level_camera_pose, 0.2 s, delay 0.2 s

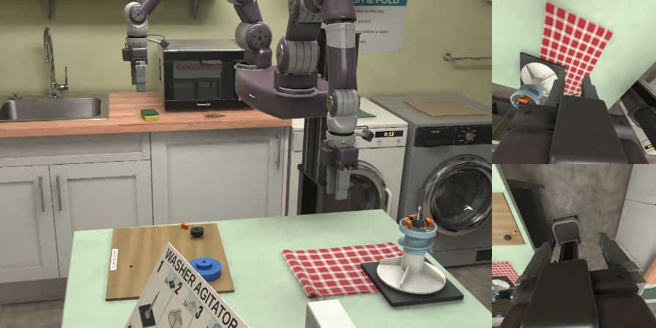R -339 404 1870, -1 100 0, -32 -1 95, 94. L 236 544 1333, 1 100 0, -37 1 93, 33. Base. Camera 761, 1 34 94, 100 -2 0
R415601717499600500468499595094 L559636583501600500463501593033 B500500500

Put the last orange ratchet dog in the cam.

R415601717500600500468500595094 L537644594500600500455500590033
